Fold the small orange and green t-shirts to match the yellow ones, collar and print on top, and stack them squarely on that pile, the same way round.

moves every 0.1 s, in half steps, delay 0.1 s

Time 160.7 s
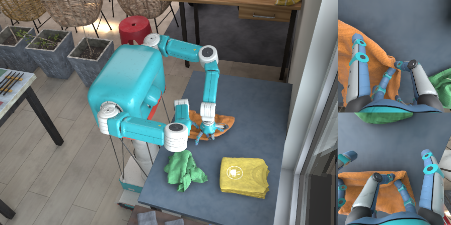C548 R481832508500600500455500589000t500493621i575500622m500505618r424500622e475751442 L513832500500600500546500411000t500507620i583500619m500495618r425500622e518755568

hold
R498498500t500523482i502500499m500473476r498500499 Lt500479483i503500498m500528475r498500499
Rt500508493i510500495m500488491r490500495 Lt500493494i504500497m500512491r490500495
Rt500490500i516500491m500510502r486500492 Lt500510501i508500494m500490502r487500493
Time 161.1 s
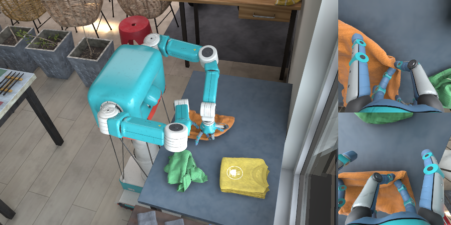C548 R481832508500600500455500589000t500493621i576500622m500505618r423500621e475751442 L513832500500600500546500411000t500508620i583500619m500495619r424500621e518755568

Rt500484502i515500491m500518505r486500491 Lt500516503i513500490m500481505r484500490
Rt500483503i511500492m500522506r490500493 Lt500517504m500478506r487500491
Rt500490502i508500494m500514504r491500493 Lt500510502m500486504
Rt500497501m500506501 L498498500t500503500i503500497m500495501
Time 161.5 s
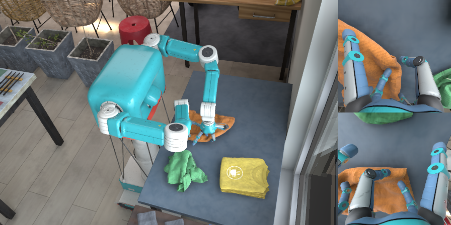C548 R481832508500600500455500589031t500477623i592500612m500522623r408500612e475751442 L513832500500600500546500411032t500523623i594500611m500478623r406500611e518755568

Rm500501500 Lt500499500i502500498
Rt500501500r499500499 Li501500499
Rm500499500
hold
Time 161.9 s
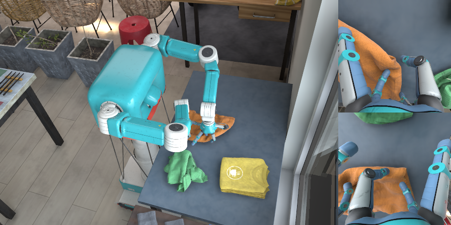C548 R481832508500600500455500589035t500476623i596500609m500524623r404500609e475751442 L513832500500600500546500411034t500524623i596500609m500476623r404500609e518755568

hold
hold
hold
hold
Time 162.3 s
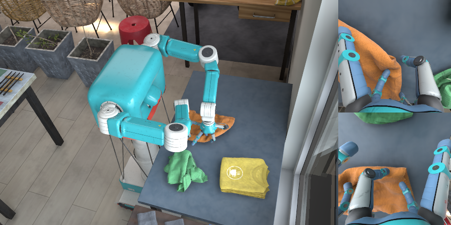C548 R481832508500600500455500589034t500476623i596500609m500524623r404500609e475751442 L513832500500600500546500411034t500524623i596500608m500476623r404500609e518755568

R498486500 L500486500
R496472501 L502472500
R494456501 L504456499
R494446503 L510446496
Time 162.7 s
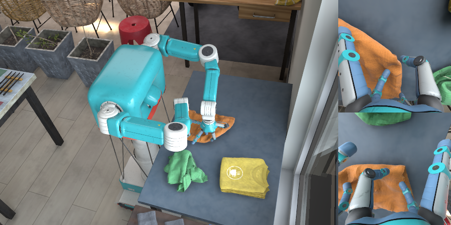C548 R480828508500600500455500589034t500476623i596500609m500524623r404500609e475749441 L513828500500600500546500411034t500524623i596500608m500476623r404500609e518754568

R492432503 L525434492500498500500
R488422502 L541428488
R486416500 L556426481
R484418499498500500500 L561428478
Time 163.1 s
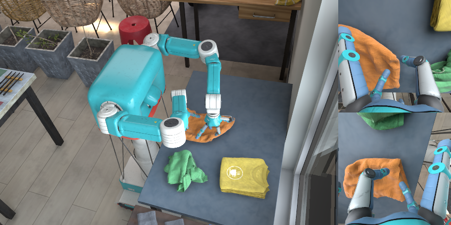C548 R479814508500600500455500589034t500476623i596500609m500524623r404500609e473740440 L520814498500600500547500412034t500524623i596500608m500476623r404500609e518747569

R487426494498498500500 L546436485500502498500
R489436483500496500500 L523448492500506498500
R486444462500492500500 L508458497500508500500
R480450438500488500500 L500462498500508500500
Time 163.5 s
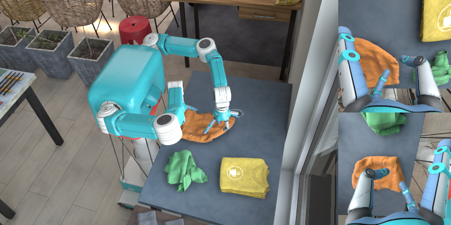C548 R476799506500600500453500588034t500476623i596500609m500524623r404500609e469731437 L529802495500600500545500411034t500524623i596500608m500476623r404500609e516742566

R475456419500488500500 L494466501500510498500
R473460407500488500500e418480416 L494470503500510498500
R473462405500486500500 L494476503500510500500
R473464407498486500500 L492482503498510500500
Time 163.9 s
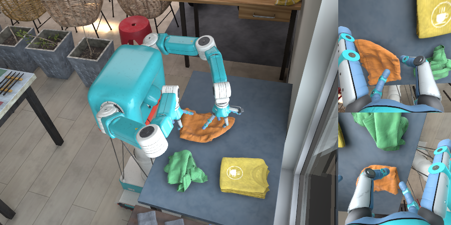C548 R471790488500600500445500584034t500476623i596500609m500524623r404500609e455726421 L528796495500600500538500408034t500524623i596500608m500476623r404500609e516739566

R476466411498486500500 L492484503494510499500
R478468414500484500500 L492486503490510500500
R479470416500482500500 L489490506488512500500
R480472414498482500500 L487492506488512500500
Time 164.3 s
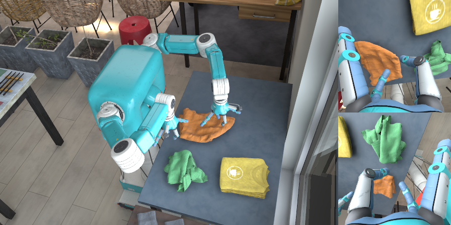C548 R466783468501600500436500577034t500476623i596500609m500524623r404500609e434726406 L527793496500600495531495405034t500524623i596500608m500476623r404500609e517738569

R481474416498482500500 L487492506490512500500
R483476420498484500500 L487492506490510500500
R485482431500486500500 L489494506490508500500
R489486443500488500500 L489496506492508499500
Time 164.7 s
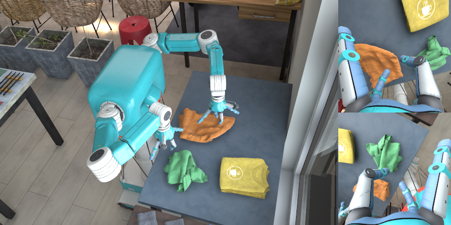C548 R462778451500600500427500568034t500476623i596500609m500524623r404500609e414727400 L524792497500599486523487404034t500524623i596500608m500476623r404500609e519737575

R491488457498490500500 L492496503494506499500
R493492471498494500500 L494496501496504499500
R496496485
hold
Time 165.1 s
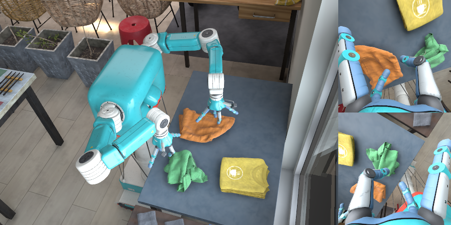C548 R461777442500600500423500564034t500476623i596500609m500524623r404500609e404728398 L523792497500598482519483403034t500524623i596500608m500476623r404500609e521737578

R500496500500500500500
hold
hold
hold
R498498502
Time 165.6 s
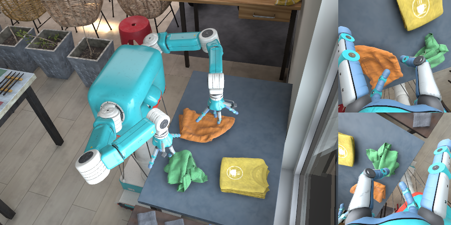C548 R461776442500600500423500564034t500476623i596500609m500524623r404500609e404728398 L523792497500598482519483403034t500524623i596500608m500476623r404500609e521737578

hold
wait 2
R498498498500498500500 L489498496500502500500t500508500m500492500
R495498493 L478498491498504500500t500517500m500484500
R492498487500496500500 L469498483496506501500t500517500m500483500
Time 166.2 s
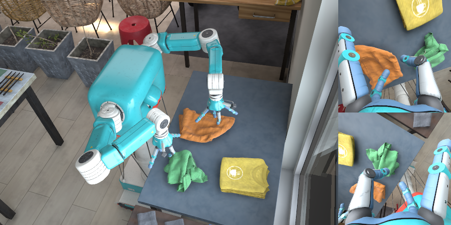C548 R461777442500600500422500563034t500476623i596500609m500524623r404500609e404728398 L522792496500598482518483403041t500528624i596500608m500473623r404500609e520737578

R491498483500494500500 L460500478496508501500
R489500480500494500500 L449506472496510503500
R486502474500492500500 L442510467496512503500
R483502472500492500500 L440514467494512501500m500499500
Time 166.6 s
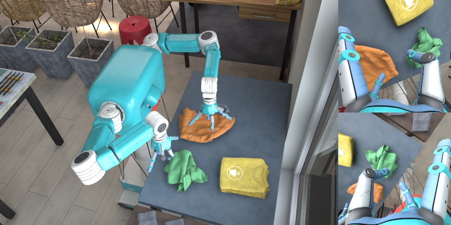C548 R459777438500600500420500560034t500476623i596500609m500524623r404500609e400728398 L513793491498598480512480403069t500542623i596500608m500459623r404500609e519738574

R485502470500492500500 L442516469494512501500
R485502470500492500500 L445520470494512503500
R485502470500492500500 L447524470494512503500
R483502470500492500500 L447526472494512503500
